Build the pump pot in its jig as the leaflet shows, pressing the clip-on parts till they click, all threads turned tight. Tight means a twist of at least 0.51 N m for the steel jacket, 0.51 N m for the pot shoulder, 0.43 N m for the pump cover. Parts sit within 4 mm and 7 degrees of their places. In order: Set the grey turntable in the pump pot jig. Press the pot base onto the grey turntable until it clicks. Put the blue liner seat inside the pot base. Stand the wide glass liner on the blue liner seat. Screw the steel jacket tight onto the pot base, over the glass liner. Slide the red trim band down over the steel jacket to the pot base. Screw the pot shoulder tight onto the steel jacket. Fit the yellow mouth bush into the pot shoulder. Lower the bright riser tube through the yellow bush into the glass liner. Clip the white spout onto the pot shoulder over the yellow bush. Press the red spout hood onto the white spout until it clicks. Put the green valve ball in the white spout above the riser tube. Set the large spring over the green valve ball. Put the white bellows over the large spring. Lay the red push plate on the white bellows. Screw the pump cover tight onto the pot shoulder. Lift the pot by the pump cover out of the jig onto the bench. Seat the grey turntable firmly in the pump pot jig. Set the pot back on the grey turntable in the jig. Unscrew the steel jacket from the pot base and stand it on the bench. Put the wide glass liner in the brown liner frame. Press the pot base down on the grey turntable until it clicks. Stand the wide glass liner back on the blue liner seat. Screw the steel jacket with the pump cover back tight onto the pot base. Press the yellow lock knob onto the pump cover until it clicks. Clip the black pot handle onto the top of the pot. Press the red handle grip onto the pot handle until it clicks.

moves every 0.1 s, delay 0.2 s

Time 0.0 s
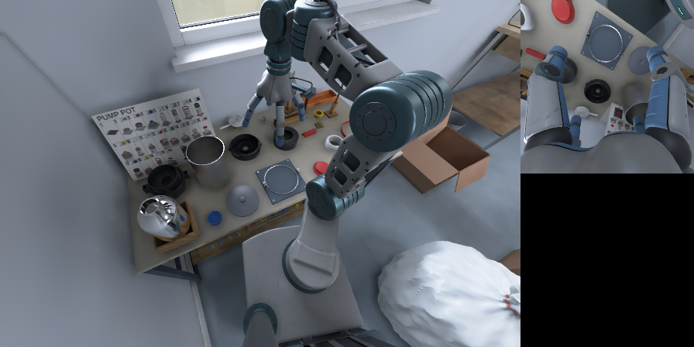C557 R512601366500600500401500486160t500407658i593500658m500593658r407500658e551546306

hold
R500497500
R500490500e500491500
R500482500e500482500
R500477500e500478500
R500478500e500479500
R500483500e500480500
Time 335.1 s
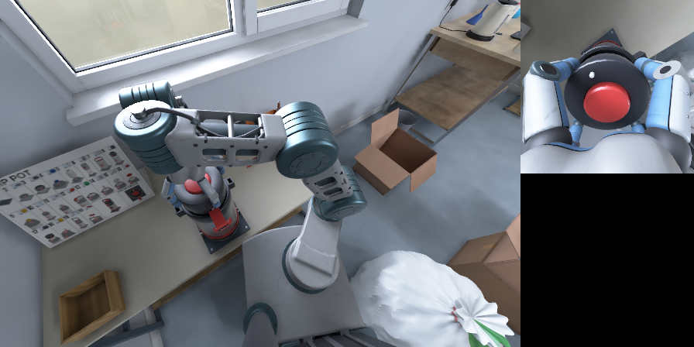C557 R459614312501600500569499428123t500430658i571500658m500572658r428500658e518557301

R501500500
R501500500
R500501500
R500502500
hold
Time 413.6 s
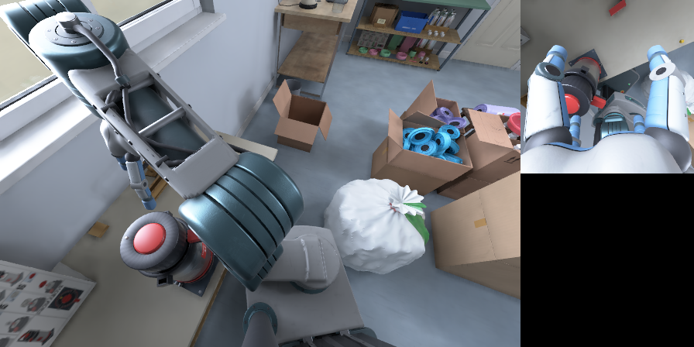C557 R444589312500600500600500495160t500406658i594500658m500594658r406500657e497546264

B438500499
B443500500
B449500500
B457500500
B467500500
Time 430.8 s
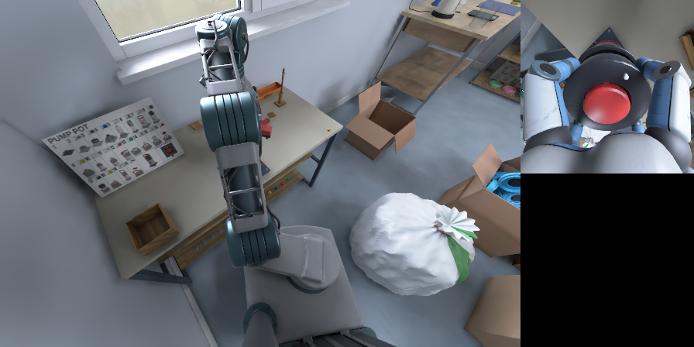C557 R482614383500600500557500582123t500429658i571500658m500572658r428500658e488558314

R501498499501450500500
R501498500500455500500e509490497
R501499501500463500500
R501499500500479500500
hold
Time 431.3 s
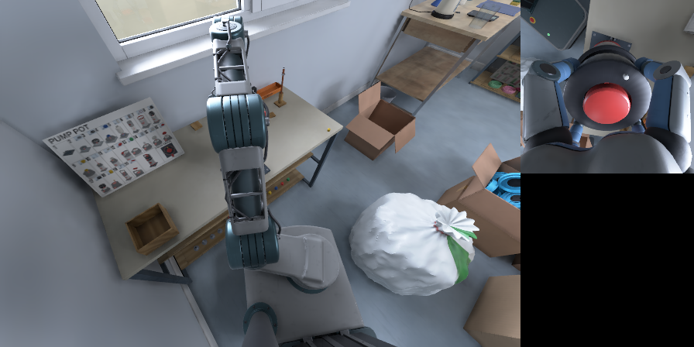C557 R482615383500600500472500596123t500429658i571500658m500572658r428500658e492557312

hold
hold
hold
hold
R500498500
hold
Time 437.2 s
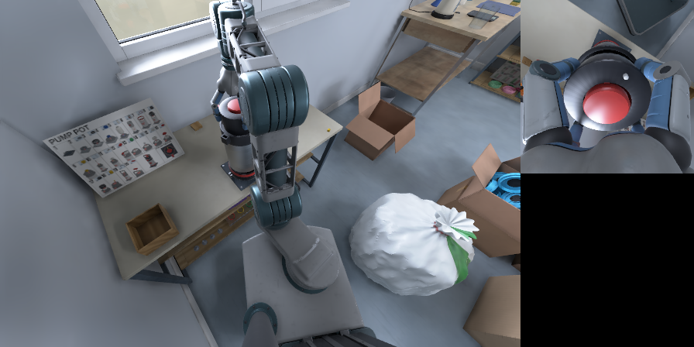C557 R482606383500600500407500463123t500429658i571500658m500572658r428500658e506548315

R501493503i464499498r536499498e520499509
R502493498i464499498r536499498e521499507
R502489494501500501500i464499497r536499497e515499500
R502485493i464499497r536499497e507499494
R501483494502500501500i464499498r536499498
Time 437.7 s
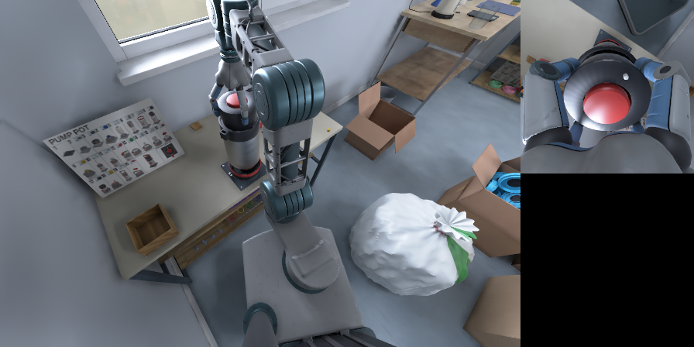C557 R482602383500600500407500463123t500429658i571500658m500572658r428500658e514547318

R501483495502500501500i464498498r536498498
R503484495502500501500i464498498r536498498
R503484493502499501500i464498497r536498497
R502486494503500501500i464498497r536498497
R502489494503500501500i464498498r536498498
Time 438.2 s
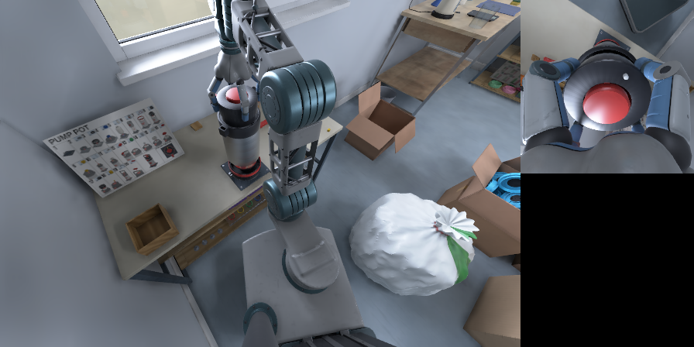C557 R483594380498600504407500463123t500429658i571500658m500572658r428500658e516547315

R501491495i464498498r536498498
R501493497i464498498r536498498
R500495498501500500500i464498497r536498497
Ri464498497r536498497
R500498499i464498498r536498498
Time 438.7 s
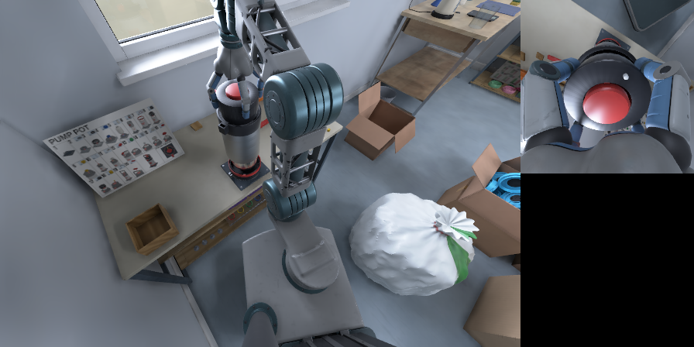C557 R484590378497600507407500463123t500429658i571500658m500572658r428500658e517546312

Ri464498498r536498498
Ri464498498r536498498
Ri464498497r536498497
Ri464498497r536498497
R502496499i464498498r536498498
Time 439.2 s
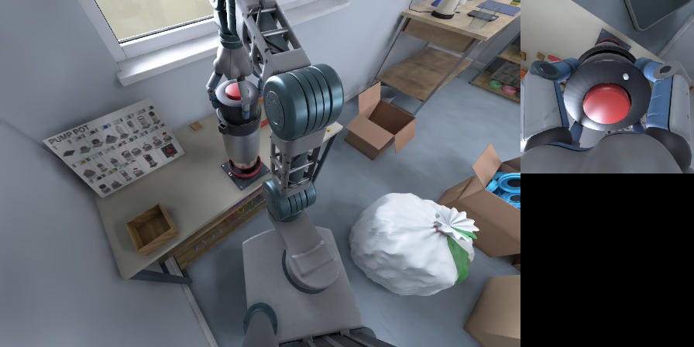C557 R484590378497600508407500463123t500429658i571500658m500572658r428500658e517546312

R503494498501500502500i464498498r536498498
R504491496502500502500i464498498r536498498
R504488494503500502500i464498497r536498497
R503486492503500501500i464498497r536498497
R504484491503500501500i464498498r536498498
R505483490504500502500i464498498r536498498
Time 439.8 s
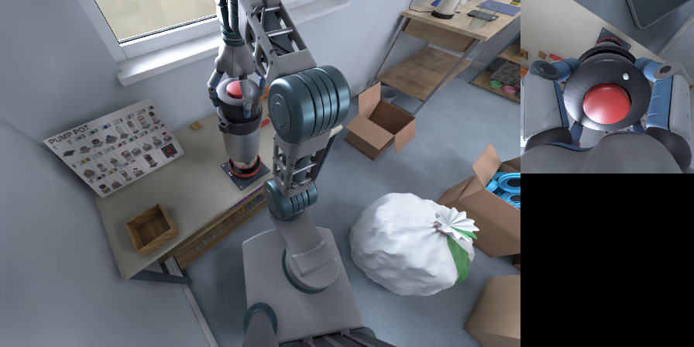C557 R485587377495599511407499463123t500429658i571500658m500572658r428500658e519546308

R505482489504500502500i464498498r536498498
R505482488505500502500i464498497r536498497
R505483488505500502500i464498497r536498497
R506483487505500502500i464498498r536498498
R506483487505500502500i464498498r536498498
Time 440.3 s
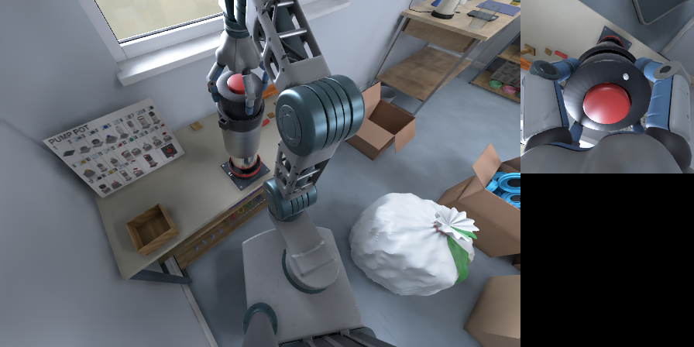C557 R487579371492598518407499463123t500429658i571500658m500572658r428500658e523546301

R505484487505500503500i464498498r536498498
R505484487505500503500i464498497r536498497
R506485488505500502500i464498497r536498497
R506485489505500502500i464498498r536498498
R504487489504500502500i464498498r536498498
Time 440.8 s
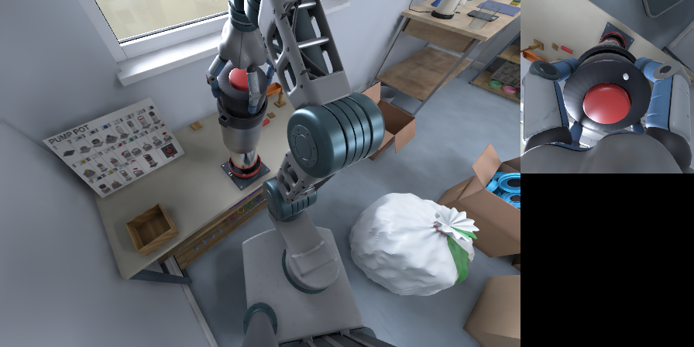C557 R490571365488596526407499463123t500429658i571500658m500572658r428500658e526547293

R504489490503500502500i464498498r536498498
R504490490503500502500i464498497r536498497
R505490490503500501500i464498497r536498497
R505491491503500501500i464498498r536498498
Ri464498498r536498498
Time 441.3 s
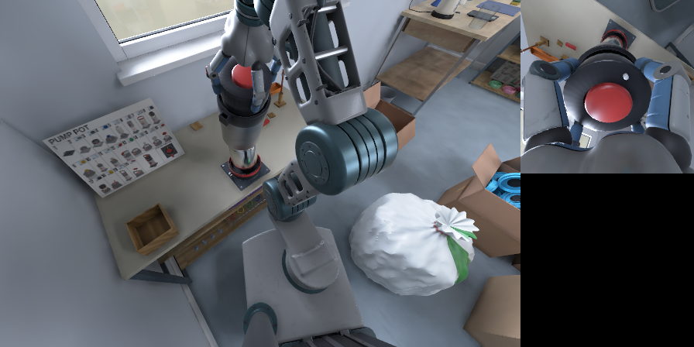C557 R492566360485594532407498463123t500429658i571500658m500572658r428500658e529549288

Ri464498498r536498498
Ri464498497r536498497
Ri464498497r536498497
Ri464498497r536498497
Ri464498498r536498498
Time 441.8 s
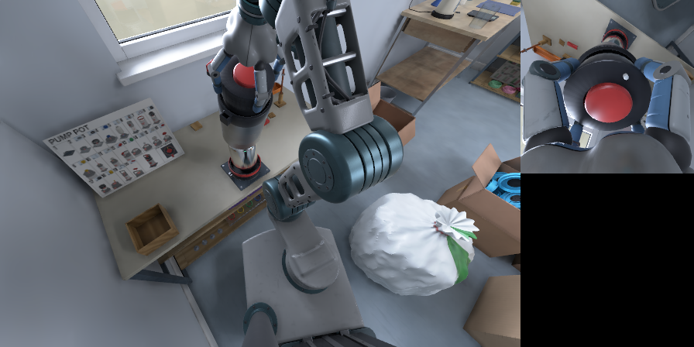C557 R493565358485593533407498463123t500429658i571500658m500572658r428500658e529549287

R501497499i464498498r536498498
R511494496502501502500i464498498r536498498
R524490493503502502500i464498497r536498497
R536490495502504502500i464498497r536498497e513504492
R541494500501505500500i464498497r536498497
R541498508501505498500i464498498r536498498
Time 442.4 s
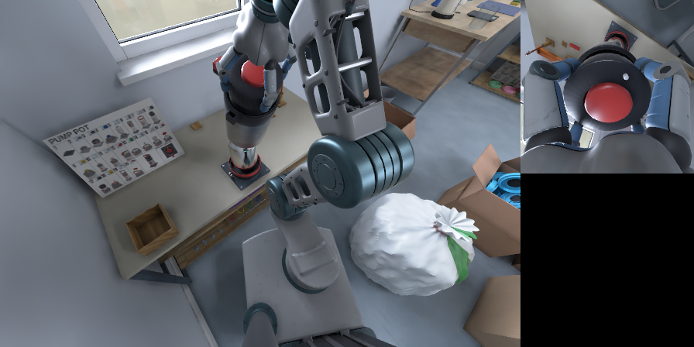C557 R502562357484592535406497466123t500429658i571500658m500572658r428500658e533551285

R540500515502506497500i464498498r536498498
R535502523501506498500i464498497r536498497
R529505529500506498500i464498497r536498497
R523508535499505498500i464498497r536498497
R519509537498505498500i464498498r536498498
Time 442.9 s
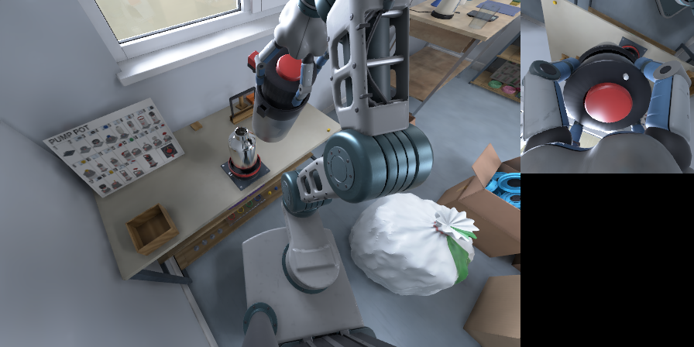C557 R521564366491593536403500475123t500429658i571500658m500572658r428500658e538549288

R515510538497504498500i464498498r536498498
R512511540497504499500i464498497r536498497
R510513540497504499500i464498497r536498497
R509515539497504499500i464498497r536498497
R508518537495504500500i464498498r536498498
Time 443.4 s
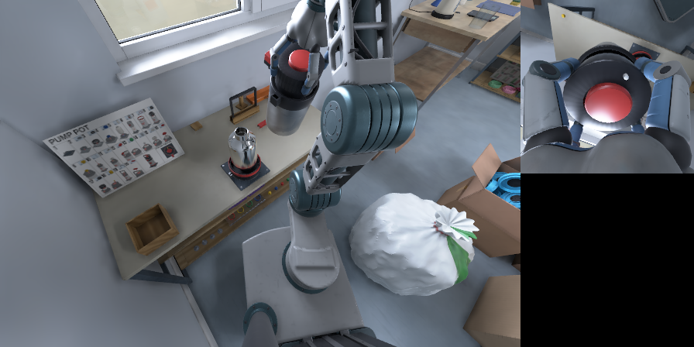C557 R530571387497596529402502482123t500429658i571500658m500572658r428500658e538546306

R506521535494504500500i464498498r536498498
R503525533493503500500i464498497r536498497
R500527531493503500500i464497497r536497497
R499530528493503500500i464497497r536497497
R499532525493504500500i464497498r536497498
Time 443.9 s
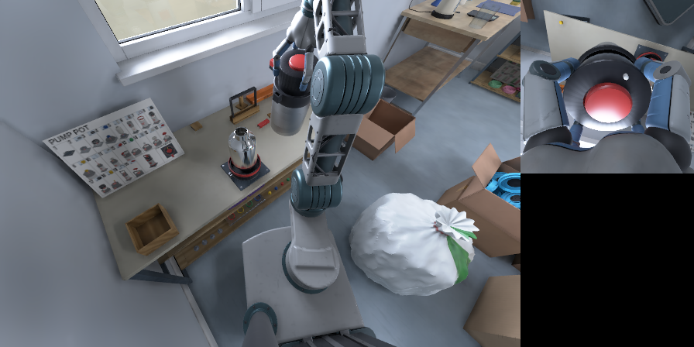C557 R532584405498599516401500489123t500429658i571500658m500572658r428500658e537549329

R498534522493504500500i464497498r536497498
R498536520493504500500i464497497r536497497
R498538515495504500500i465497497r536497497
R499538510497504500500i465497497r536497497
R500534503499503500500i465497498r536497498
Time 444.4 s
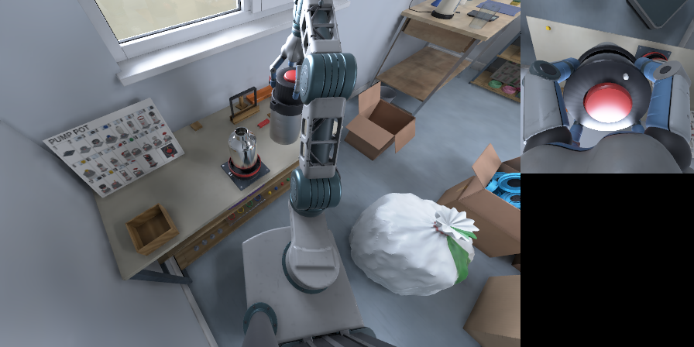C557 R532604417499600502400499496123t500429658i571500658m500572658r428500658e535557345

R500530500500503500500i465497498r536497498
R500526499501503501500i464497497r536497497
R501522499501502501500i464497497r536497497
R500516499500502501500i465497497r536497497
R499507499500501500500i465497498r536497498
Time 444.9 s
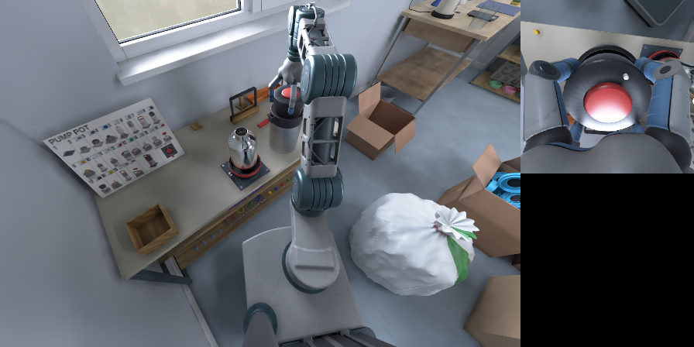C557 R532622418499600501400499502123t500429658i571500658m500572658r428500658e537557345

Ri465497498r536497498
Ri464497497r536497497
Ri464497497r536497497
Ri465497497r536497497
Ri465497498r536497498
R500499499i465497498r536497498
R500501499i465497497r536497497
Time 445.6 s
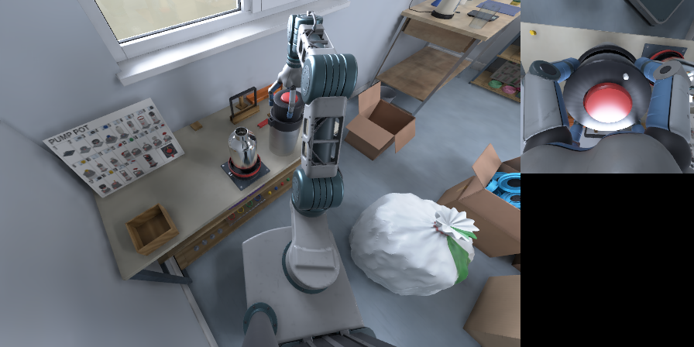C557 R532624418500600501400499502123t500429658i571500658m500572658r428500658e537557345

R500503499i465497497r536497497
R500503499i465497497r536497497
R500502499i465497498r536497498
R500501500i465497498r536497498
R500501500i465497497r536497497
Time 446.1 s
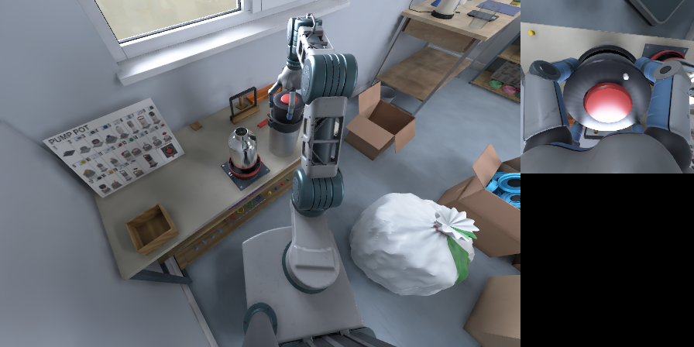C557 R532626418500600501400499503123t500429658i571500658m500572658r428500658e537557345

R500501500i465497497r536497497
R500501499i465497497r536497497
Ri465497498r536497498
Ri465497498r536497498
R500498500i465497498r536497498
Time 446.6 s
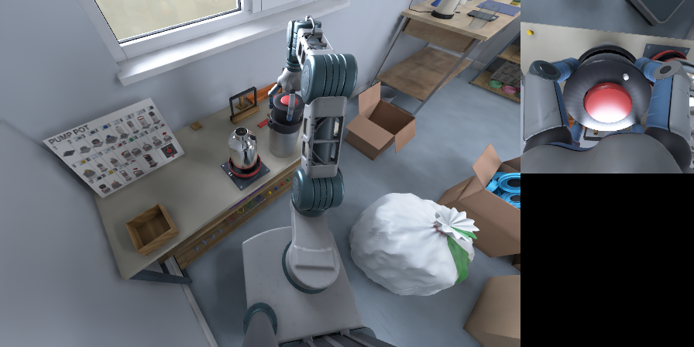C557 R531628418500600501400499503123t500429658i571500658m500572658r428500658e537557346

Ri465497497r536497497
Ri465497497r536497497
Ri465497497r536497497
Ri465497498r536497498
Ri465497498r536497498
R500500499t500514500i480498500m500480500r520498500
Rt500501500i498500500m500498500r502500500
Rt500498500i502500500m500502500r498500500
Rt500496500i504500500m500504500r496500500
R500499499499500500500t500490500i509500500m500509500r491500500
Rt500489500i510500500m500511500r490500500
R500500500500500500500t500493500i507500500m500506500r491500500
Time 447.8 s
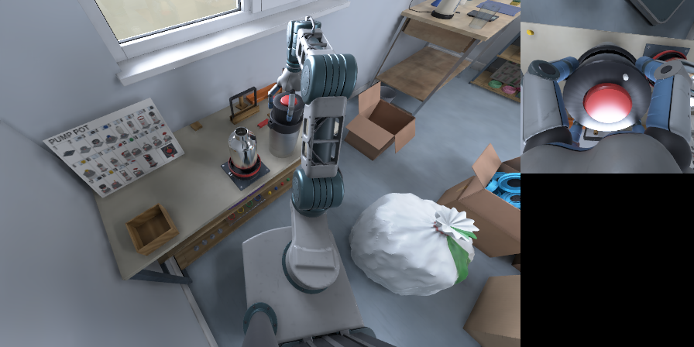C557 R531628418500600501400500502130t500426657i574500658m500575658r424500658e537557346

Rr497500500
Rr501500500
Rr503500500
R500494500
R500485500
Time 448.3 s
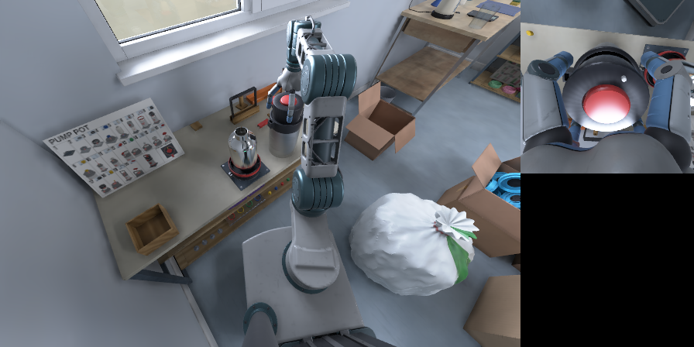C557 R531628418500600500400500502147t500417657i583500658m500583658r417500658e537557346

R500476500
R500472500
R500474500
R501480500
R500486500e494501502
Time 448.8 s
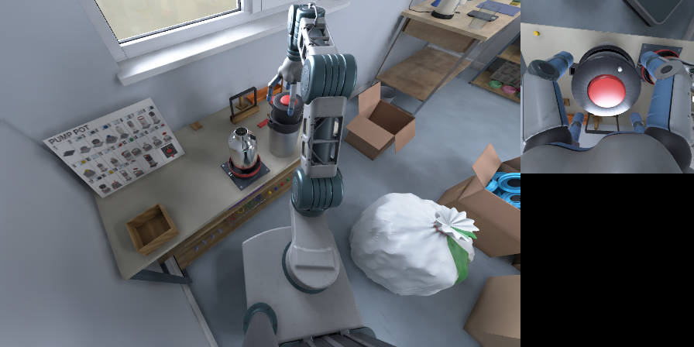C557 R531616418500600501400500502147t500417657i583500658m500583658r418500658e537557346

Re493501501
hold
hold
R501499500
hold
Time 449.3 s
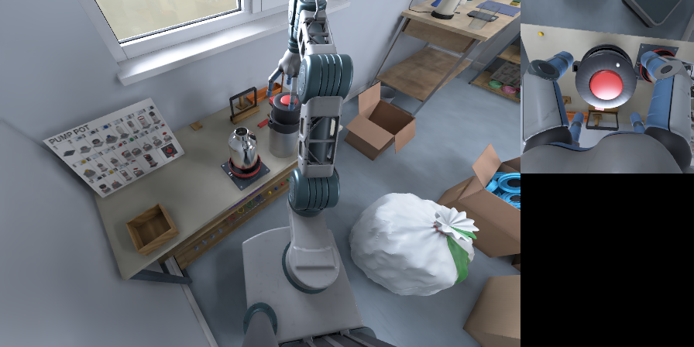C557 R531613418500600500400500503147t500417657i583500658m500583658r418500658e535557346

R497497498500500500500t500508500i493500500m500493500r508500500
R490492492t500512500i489500500m500489500r511500500
R479488485t500512500m500489500r511500500
R467492477t500512500i490500500m500489500r511500500
R461498473t500512500i490500500m500489500r511500500e480487474
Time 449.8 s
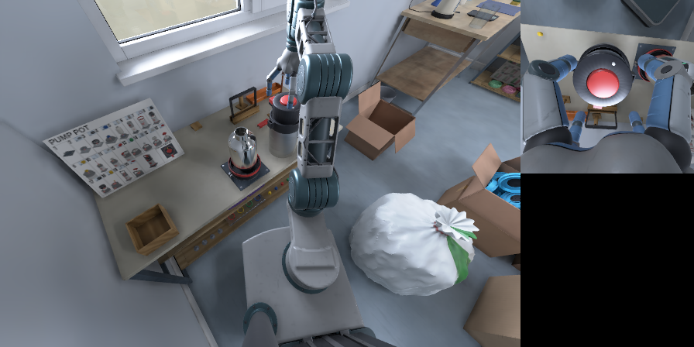C557 R527609415500600500400500503127t500428657i574500658m500574658r426500658e533555343

R462502473t500512500i490500500m500489500r511500500e479489475
R464503474t500512500i490500500m500489500r511500500
R465505474t500512500i489500500m500489500r511500500
R460506471t500511500i489500500m500489500r512500500
R456508469t500505500i489500500m500489500r511500500
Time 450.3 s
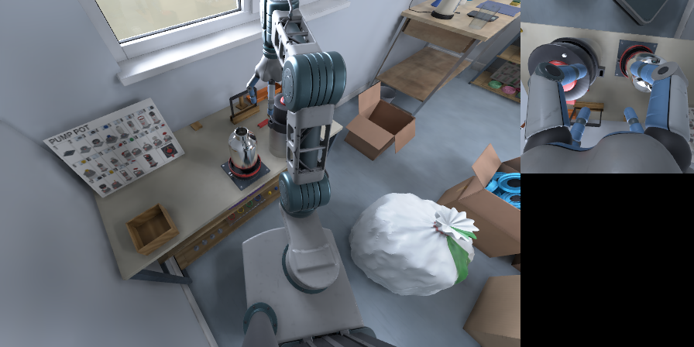C557 R507610401500600501400500503094t500446658i561500658m500559658r442500658e523550330

R456511470t500503500i495500500m500495500r505500500
R462514473i495500500m500495500r504500500
R469516477t500503499i496500499m500496499r504500499
R478517484t500509498i487500497m500487497r513500497
R487517491t500501500i497500500m500499500r501500500
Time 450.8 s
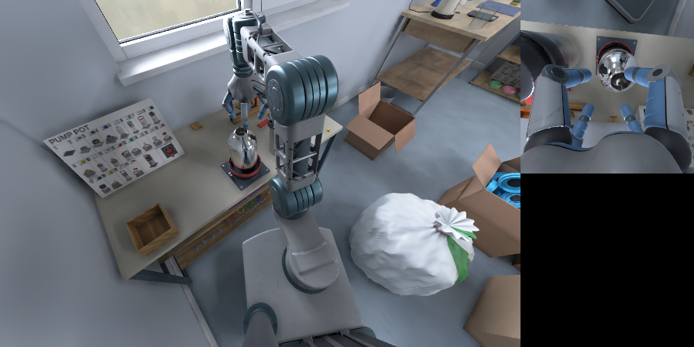C557 R486617386500600500400500503078t500452657i550500658m500549658r452500658e517548320

R495514497
R499507499t500495501i504500501m500505501
hold
R500499500i501500500
hold
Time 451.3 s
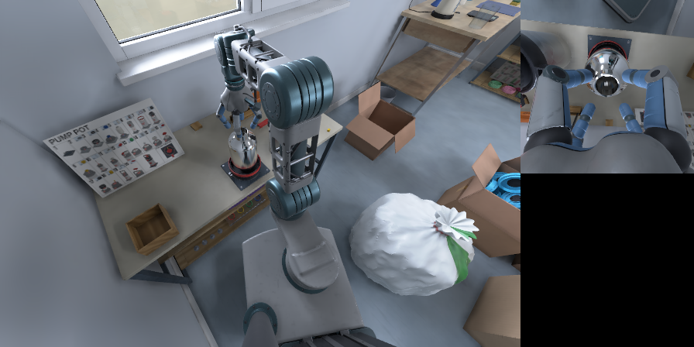C557 R482623383500600500400500503076t500453657i547500658m500547657r453500658e515548320

R500507500
R500519500
R500525501
R500524501
R500517500
hold
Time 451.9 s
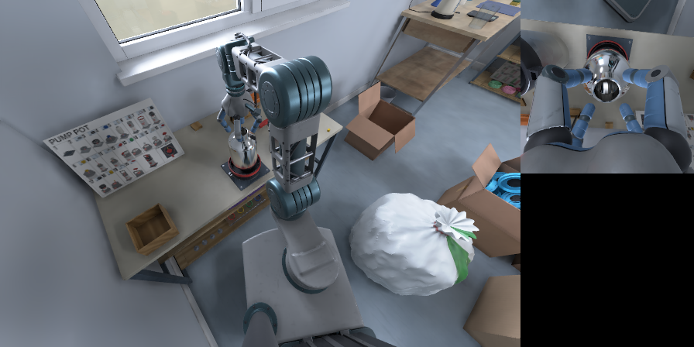C557 R482631383500600500400500503076t500452657i547500658m500547657r453500658e515548322

hold
hold
hold
Rt500506500i494500500m500494500r506500500
Rt500512500i488500500m500488500r512500500
Rt500512500i488500500m500488500r512500500
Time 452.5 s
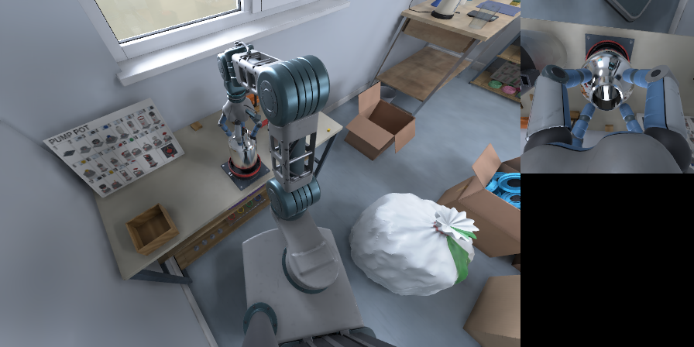C557 R482634383500600500400500503076t500453657i547500658m500547657r453500658e514548322

Rt500512500i488500500m500488500r513500500
Rt500501499i497500499m500497499r503500499
Rt500506497i488500495m500489496r512500495
Rt500513494i478500490m500479491r522500490
Rt500517493i473500488m500474489r528500488
